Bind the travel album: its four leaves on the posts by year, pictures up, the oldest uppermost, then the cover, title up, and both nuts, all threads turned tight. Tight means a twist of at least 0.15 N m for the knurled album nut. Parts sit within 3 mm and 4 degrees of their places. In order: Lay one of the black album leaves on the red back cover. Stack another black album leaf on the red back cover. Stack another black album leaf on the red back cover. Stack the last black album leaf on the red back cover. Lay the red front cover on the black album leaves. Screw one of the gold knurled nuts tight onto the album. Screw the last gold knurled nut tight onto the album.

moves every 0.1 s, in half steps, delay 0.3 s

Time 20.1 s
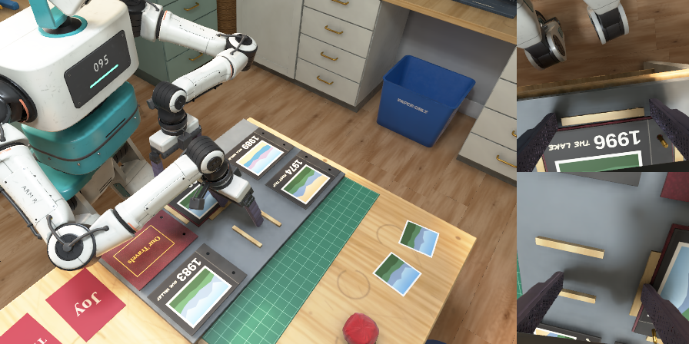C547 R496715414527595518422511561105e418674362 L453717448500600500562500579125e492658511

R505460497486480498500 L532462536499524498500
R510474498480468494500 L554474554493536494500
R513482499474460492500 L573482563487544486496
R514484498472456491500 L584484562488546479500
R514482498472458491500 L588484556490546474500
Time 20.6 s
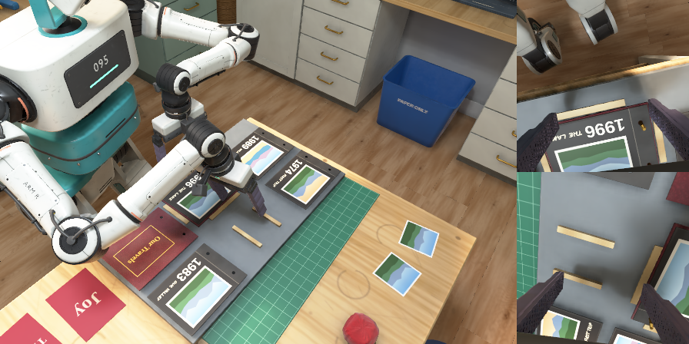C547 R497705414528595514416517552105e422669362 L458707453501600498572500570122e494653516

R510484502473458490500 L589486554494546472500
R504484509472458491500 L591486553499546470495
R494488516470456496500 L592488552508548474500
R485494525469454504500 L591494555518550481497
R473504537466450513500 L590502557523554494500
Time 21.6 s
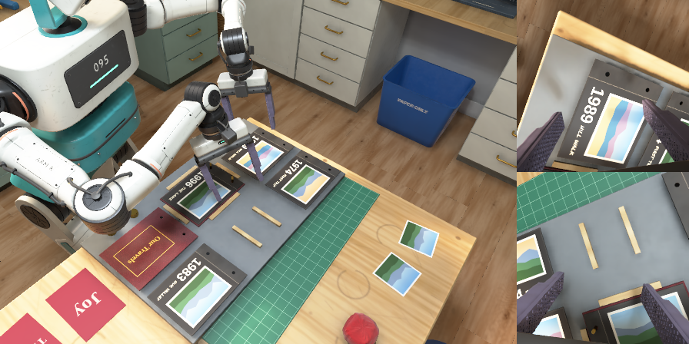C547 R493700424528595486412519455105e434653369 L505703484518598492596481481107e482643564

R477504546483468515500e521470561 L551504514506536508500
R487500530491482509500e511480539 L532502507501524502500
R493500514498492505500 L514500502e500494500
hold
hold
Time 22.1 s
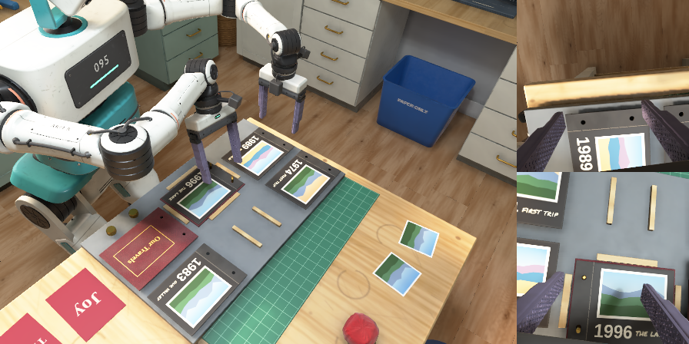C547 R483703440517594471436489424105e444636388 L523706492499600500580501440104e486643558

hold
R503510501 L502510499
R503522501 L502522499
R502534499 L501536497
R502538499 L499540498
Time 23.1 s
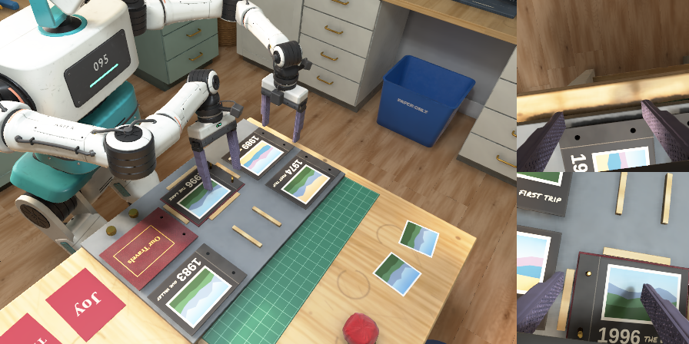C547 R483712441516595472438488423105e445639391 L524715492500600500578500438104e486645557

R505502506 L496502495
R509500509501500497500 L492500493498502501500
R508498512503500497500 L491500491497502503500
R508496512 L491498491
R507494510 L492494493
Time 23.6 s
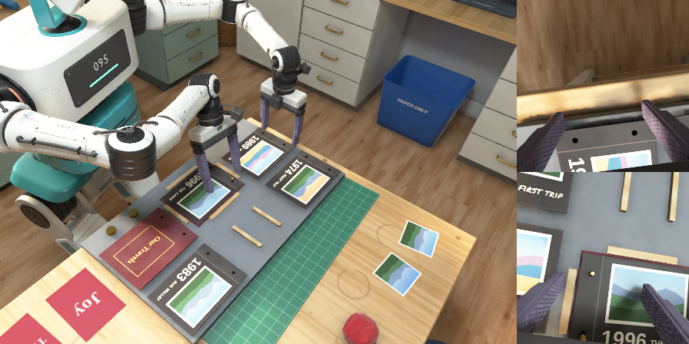C547 R483715442517594472438488423105e445640391 L523718492500600500578500438104e486646557

R506484508 L494486492
R506474508 L493478490
R506468508 L491472491
R504468509 L491470491
R506474508e500492496 L493474490
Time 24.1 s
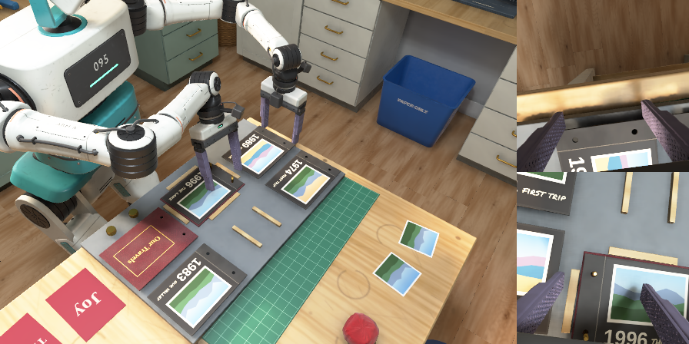C547 R484713442517594472438488423104e445640392 L523716492499600500578500437104e486646557

R506482508e499500498 L493484490
R506490508 L493492490
L493496490496500502500
L491498491
hold
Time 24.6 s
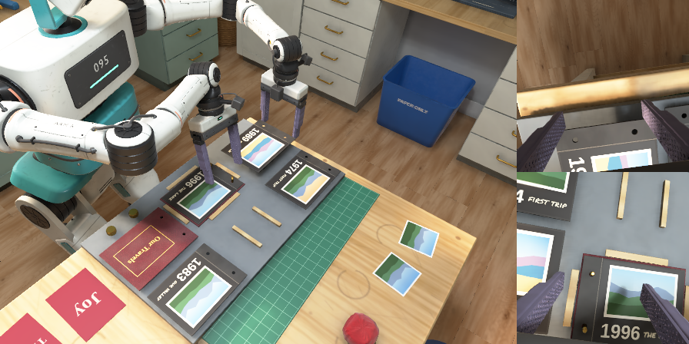C547 R484707442517594471438488423104e445637392 L523710492500600500578500437104e486644557

R503498505 L490498489
R490498493 L478500477
R475498479 L464500460
R457498460 L447500443
R445498448 L433500432
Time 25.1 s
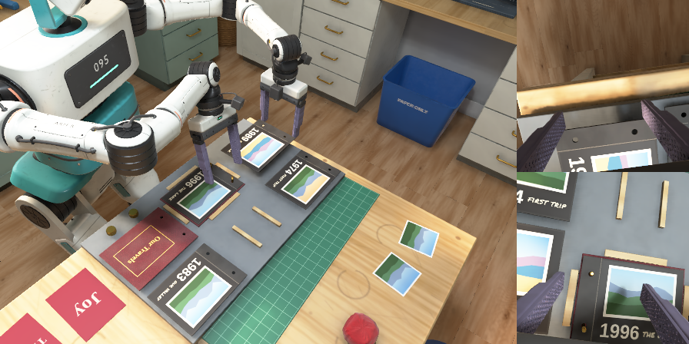C547 R483707442517594471438488423104e445637392 L523710491500600500578500438104e486644557

R440500442 L425500424e518500458
R436500439 L424500423
R436500439 L424498421
R436498439 L422500422
R436498439 L423500423
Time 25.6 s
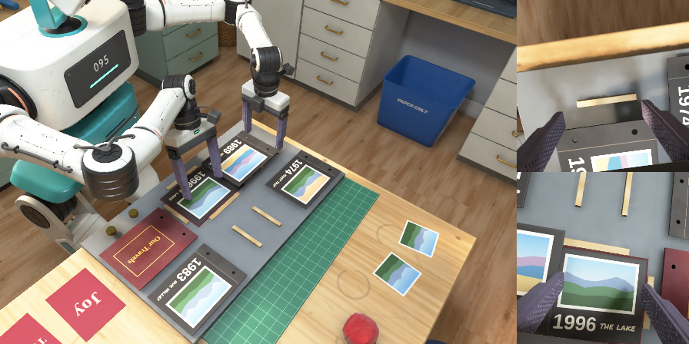C547 R469707427517594472438488423103e439637376 L509710477500600500578500438104e489645551

R436500439 L423500423
R440500442 L426500426
R444498446 L432500430
R459498459 L445498444
R476498476 L461498459
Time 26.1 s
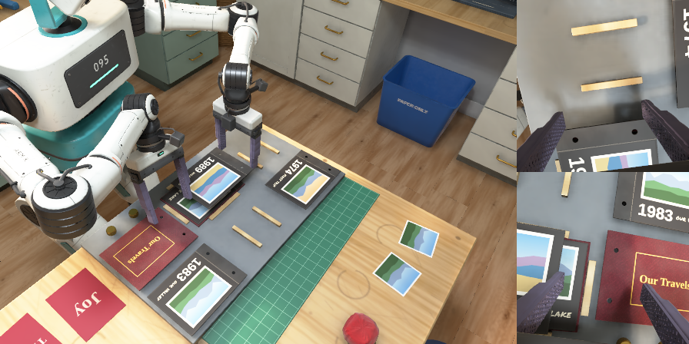C547 R451708409517594472438488422104e426636356 L490710458500600500578500438104e494646535

R491498491 L476500476
R501498502
hold
hold
R513498514 L499498498
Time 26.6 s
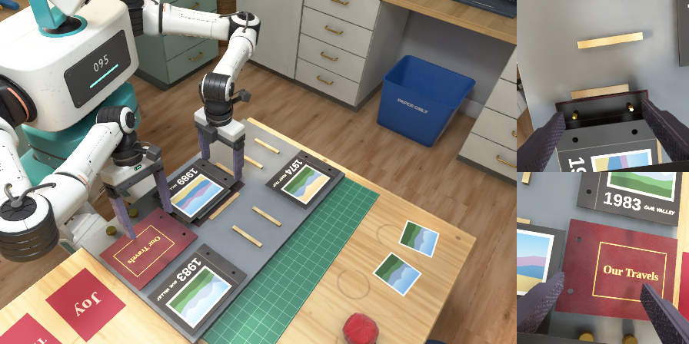C547 R441708400517594472438488423104e414636346 L481711449500600500578500437104e495648523

R521498521 L505498506
R526500528 L510500513
R527500529 L511502515
R523502525 L509504509
R518504520505498496500 L503506503
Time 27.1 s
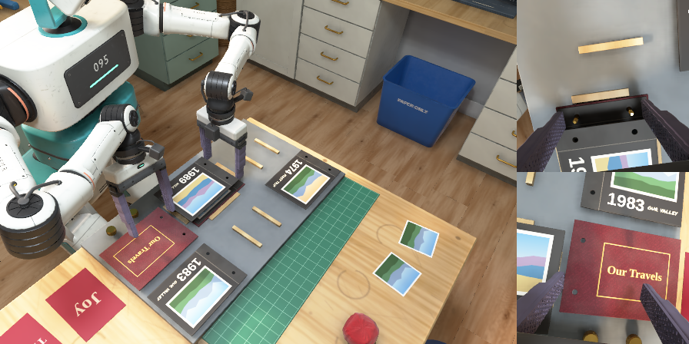C547 R443708401516594471438488423104e416636347 L482711450500600500578500437104e495647525

R513506514 L499508498
R510508511 L496510495
R506512508 L494512492
R506512508 L494512492
R506508508 L494508492
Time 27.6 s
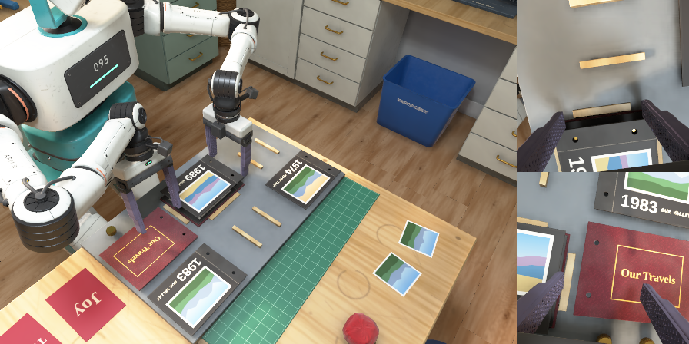C547 R446710405517594472438488422104e420637351 L486712454500600500578500437104e494648529

hold
L492500493
hold
hold
hold
R508500507 L491500491
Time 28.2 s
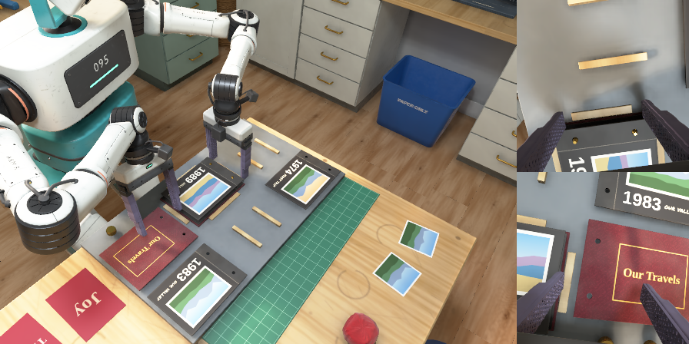C547 R446712405517594472438488423104e420639351 L486715454500600500578500437104e494649529

R508504507 L491504491
R506506508 L492508493
R506506508 L494510492
R507506506 L494508492
R503504501501500497500 L498504496498500501500
R497502497500500500500 L501500502500500500500
R495500494 L502500504
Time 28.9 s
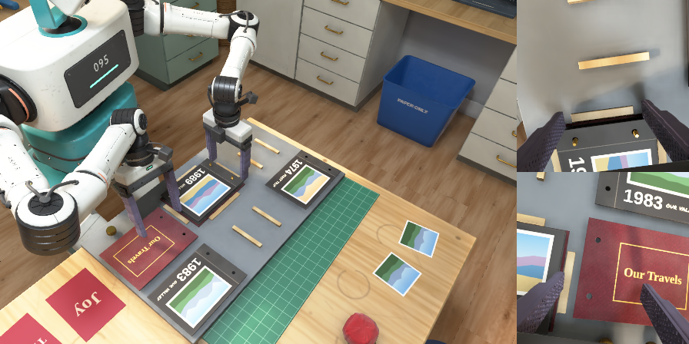C547 R446713405517594472438488422104e420640351 L485716454500600500578500437104e494650529

R495500494 L504500505500500500500
hold
hold
hold
R499486498 L500474500
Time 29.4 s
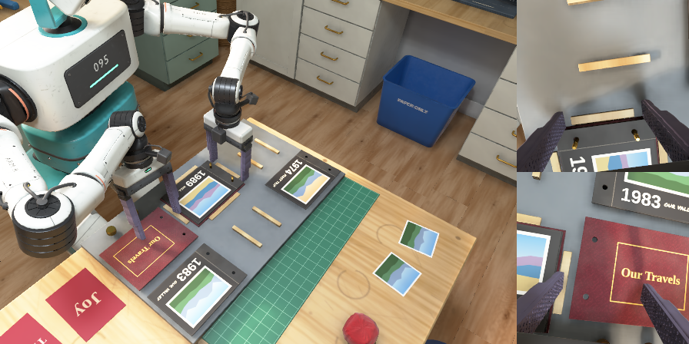C547 R445714404517594472438488422105e419640350 L486717455500600500578500437104e494650530

R500472496 L497452499
R509468482 L490444493498500501500
R522470461503500501503 L480452485496500502500
R537478437507500501500 L466464469492500502500e504484485
R549484420508500498505 L454478457485500500500e502490481
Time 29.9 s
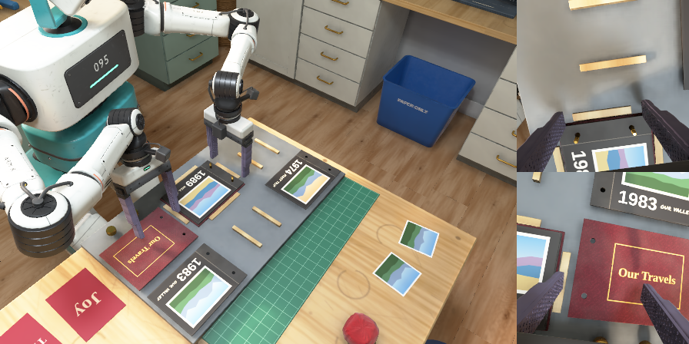C547 R445711403517594472438488422105e418638349 L486712455500600500578500438104e494648530

R554484413505500496500 L449482447479500498500
R560482415503500492503 L445482439476500500500
R563482418504500489500 L441482430478498506500
R564484420504500489503 L439486420483500510500
R561492428503500492500 L442492412492502515500
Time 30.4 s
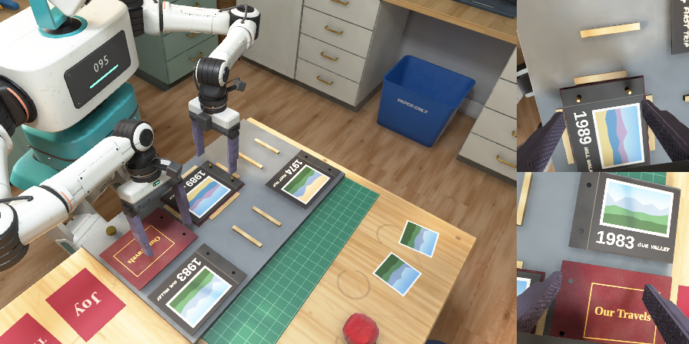C547 R456705386517596477438492422110e402634340 L476703446500599489578493438104e495645526

R558498436504500498500 L445498411499502518500
R555506443509500505500 L449504409504502518500
R552510451512500512505 L453510407507502519500
R547514458515502517500 L456514406508502516500
R542516463514502520500 L462514403506502513500
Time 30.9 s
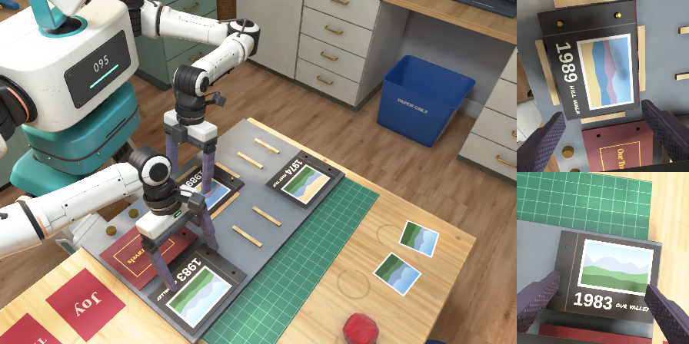C547 R472702366523595481438499422116e395635336 L461700424490597478579494439104e494647508

R539514464514500520500 L465512401503500512500
R534508469515500517503 L471510403501500511500
R525504477510502513500 L479506422497500508500
R515502484505502506500 L487500444
R507500492 L497498470
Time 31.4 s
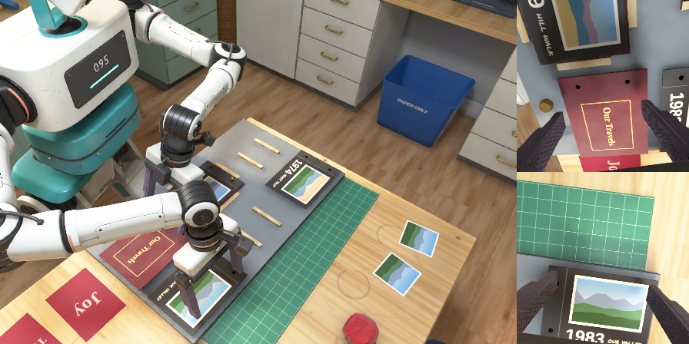C547 R485706354506600494438499422121e407636342 L449703398475596485578510438104e484649480

hold
hold
R499500498500500500500
L500502500498500501500
R500500500
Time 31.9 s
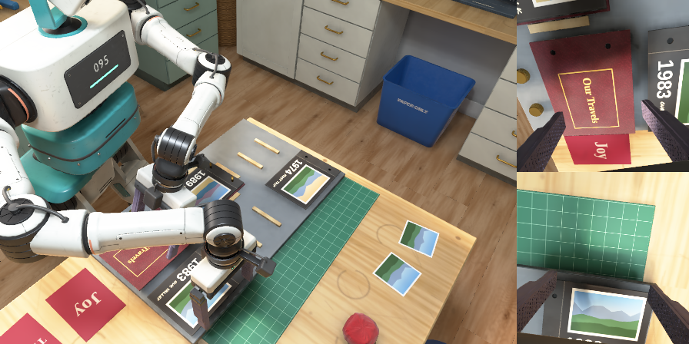C547 R489706351500600500437500422124e414637346 L446703385472595484577513438104e476648470

hold
R500502500 L500500500
R500512500 L500510500
R500522500 L500522500
R502532499 L500532500
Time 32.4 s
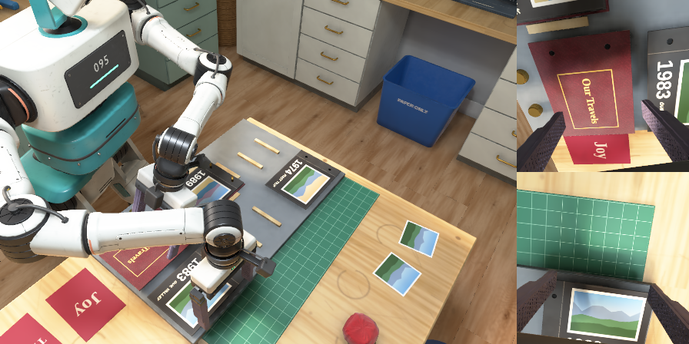C547 R489706351500600500437500422124e414637346 L446704385471594483577512438104e477649470

R502538499 L500536500
R500536500 L500534500
R500528500 L500528500
R500518500 L500520500
R501512502 L502514499
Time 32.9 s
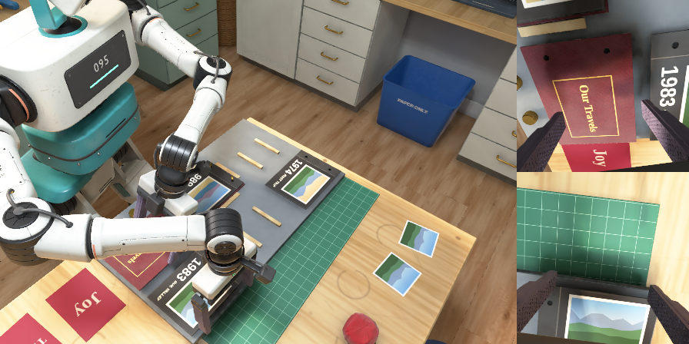C547 R489713351500600500437500422124e414640346 L446710385471594483577512438104e476652471

R497506503 L503506497
R494502505 L505502496
R492500506501500502500 L510498493499498498500
R490500507503500503500 L513498490498498496500
R492498506 L513498490
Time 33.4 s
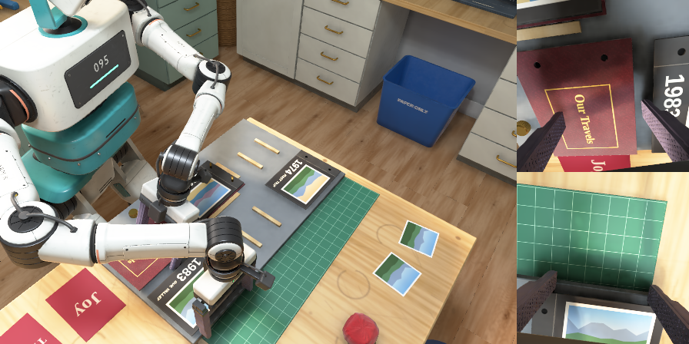C547 R489718351500600500437500422124e414642347 L446715385471594483577512437104e476654471

R493496508 L512494492
R494488507 L511484495
R494480507 L511476495
R493474508e502482499 L511470495
R493472508 L511470495
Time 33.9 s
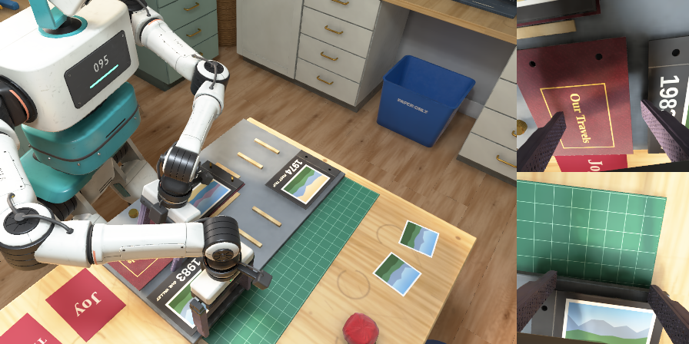C547 R488717351500600500437500422124e413642346 L447714384472595484577512438102e475653469

R494478507 L511476495
R494486507 L511484495
L511490495
hold
hold
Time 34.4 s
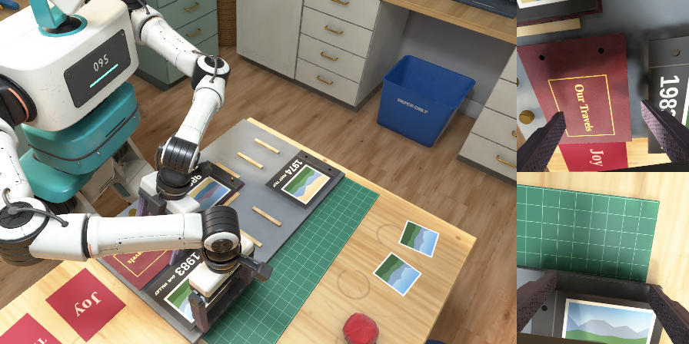C547 R488711351500600500437500422124e413638345 L447708384472595484577512438102e475650469

hold
R492502526 L508500512
R489502547 L505500535
R486502570 L505500557
R484502585 L502500572
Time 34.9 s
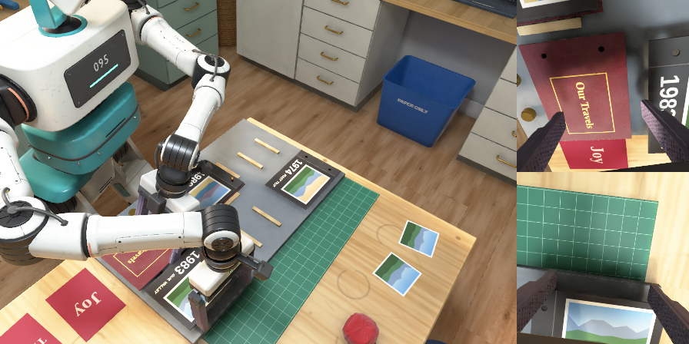C547 R488710352500600500437500422124e413638345 L447707384472594484577512438102e475649469

R484502593 L499500580
R484502598 L499500584
R482502599 L498500587e533514575
R482502599 L498500587
R482502599 L499500584
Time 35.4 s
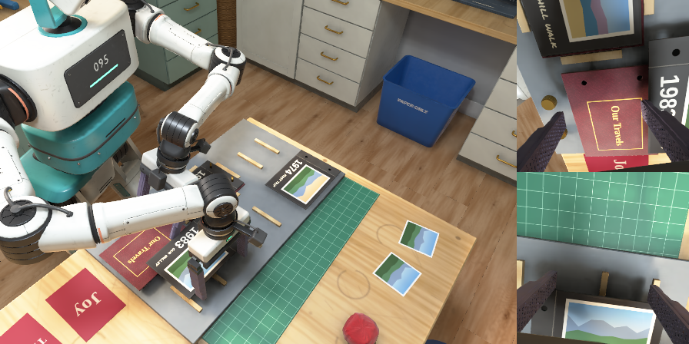C547 R485710370500600500437500422124e414638346 L445707403472594483577512437102e485652483

R482502599e531496525 L499500584
R482502599 L497500585
R482502599 L497500585
R482502594 L498500580
R482502585 L501500572
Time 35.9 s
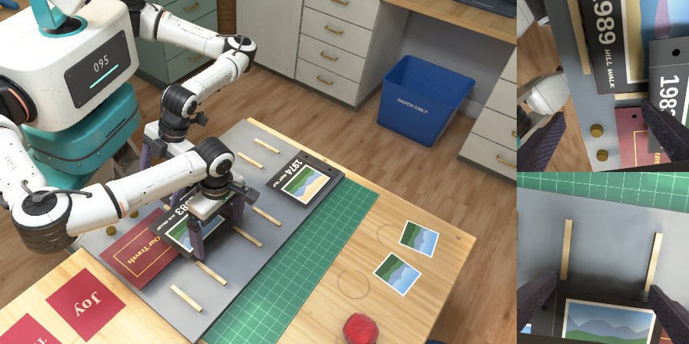C547 R482710394500600500437500422124e420638351 L442707427472594483577511437102e492655504

R485502567 L501500555
R487502548 L503500534
R489502529 L507498515
hold
hold
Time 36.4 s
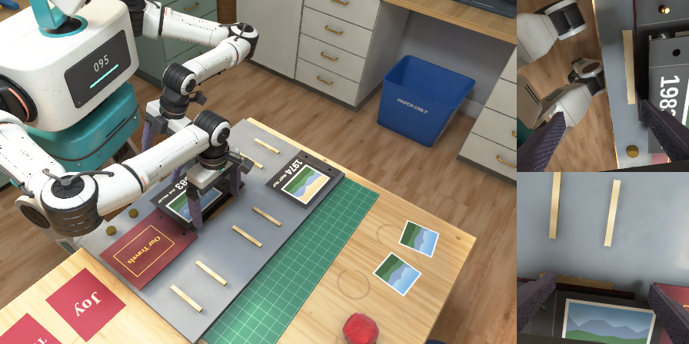C547 R480710414500600500437500422124e428638359 L439708446472594483577512437103e493656522

hold
R501502517 L517500503
R508502527 L524502513
R513504534 L529502520497498497500
R513504534 L529502520
R509506529 L526504514
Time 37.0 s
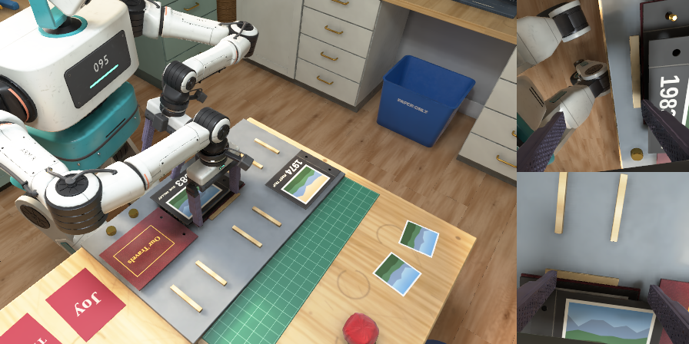C547 R480710416500600500437500422124e430638361 L439708448472594484577512437103e493656526

R504508522 L522506510
R499510516 L516508501
R496512511 L512510497
R493516508 L508510494
R493516508 L508512494
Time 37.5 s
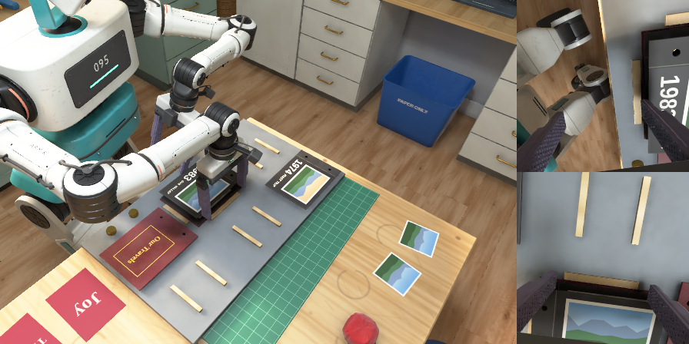C547 R485712422500600500437500422124e434639367 L444709455471594483577512437103e492656535

R493510508
hold
hold
R493502508 L508500494
R493504508 L508502494
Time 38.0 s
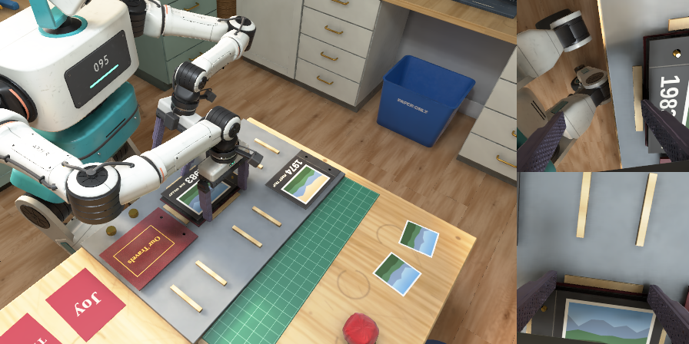C547 R485715422500600501437500422124e434641367 L444712455471594483577512437103e492657535

R493508508 L508506494
R493512508 L509508496
R497510503501500502500 L503508501499500498500
R500506500498500501500 L498506505501500502500
R504504498 L494504505
R505502496 L494502505
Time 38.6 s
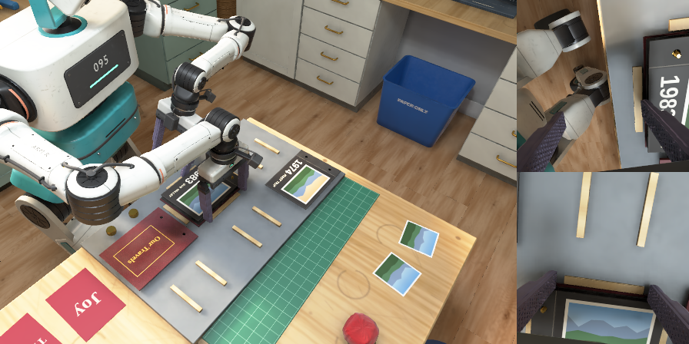C547 R485716422500600501437501422124e434641367 L445713455472594483577511438102e491657536

R505502496
hold
hold
hold
R497500503 L504500498
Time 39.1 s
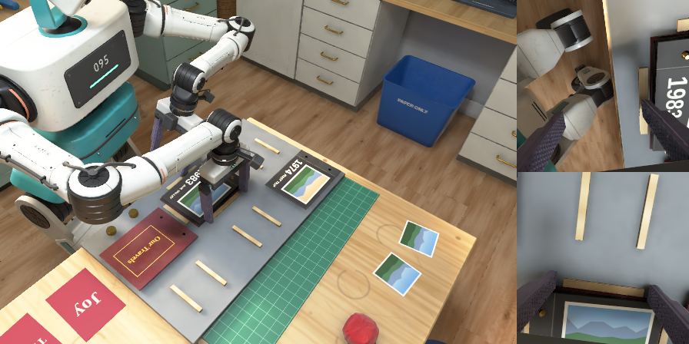C547 R486716422500600500437500422124e434641367 L443714456471594483577512438104e491658537

R495500504 L506500495
R495500504 L506500495499500498500
R495500504501500502500 L505500496
R494500505 L504500498
R494500505501500502500 L504500500499502498500
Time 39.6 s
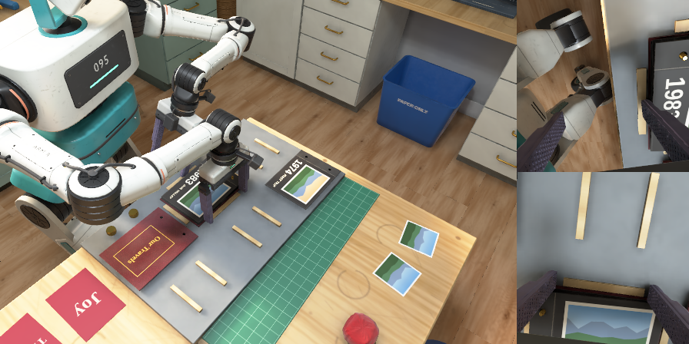C547 R485717422500600500437500422124e434642367 L444714455471594483577512438104e491658536

hold
hold
R498500501500500500500 L500498500500500500500
R500500500 L499498503
R504500498 L495500504
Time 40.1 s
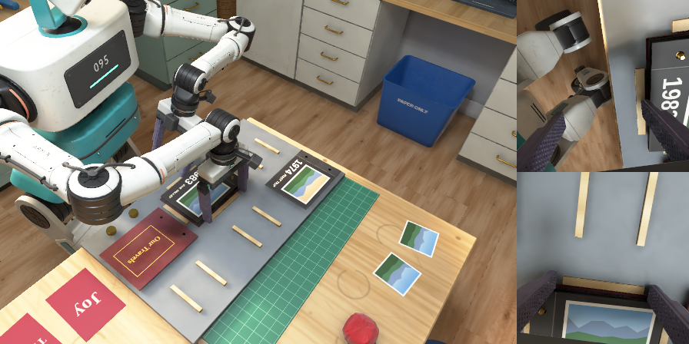C547 R485717422500600500436500423124e434642367 L444714456472594483576512437103e491658536

R505500496 L495500504
hold
L498500501
hold
hold
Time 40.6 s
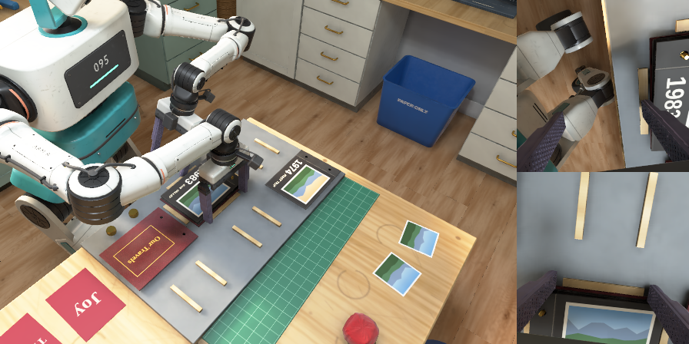C547 R485717422500600500436500423124e434641367 L443713456472594483576512437104e491658537

R499500503 L504500498
R495500504 L505500496
R494500505 L506500495
R495500504501500502500 L506500495499498498500
R497500503501498502500 L504500494
R500500504501496502500 L504500494499496498500
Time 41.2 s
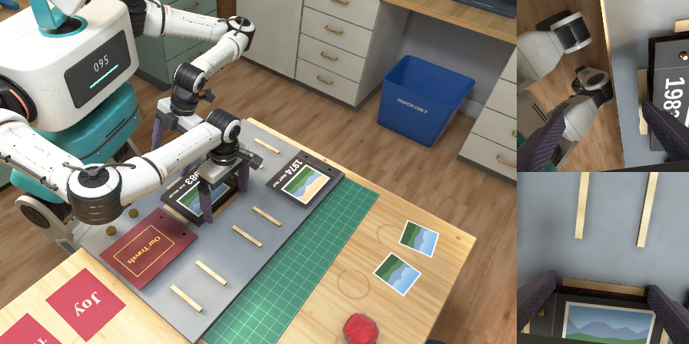C547 R485717422500600500437500423124e434642367 L444713456472594483576512437104e491658536

hold
hold
R499500503 L502500499500500500500
R502500499500500500500 L498500501
R504500498 L495500504
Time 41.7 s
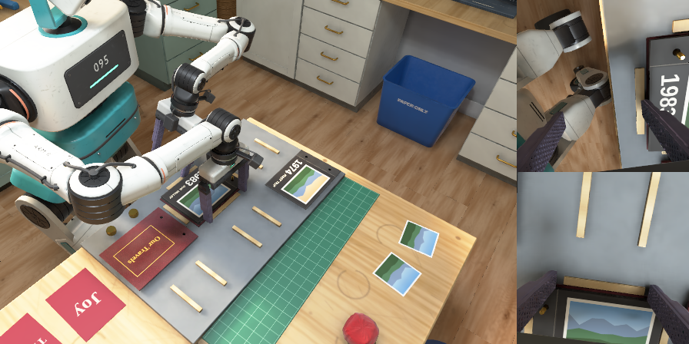C547 R485716422500600500437500422124e434642368 L444714455472594483578512438103e491658536

R505500496 L494500505
hold
R502500499
hold
hold
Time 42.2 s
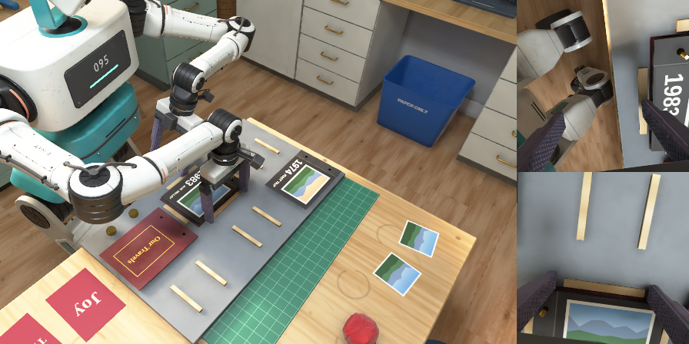C547 R486717422500600500437500422124e435642368 L443713456472594483578512438104e491658536

R500476500 L500486500
R502452499 L503474501
R510444493498500496500 L519470509502500499500
R519454484496498495497 L543472517503500497500
R531468477495498489500 L572478526501500493500
R538482472492500484500 L590486533499500489500
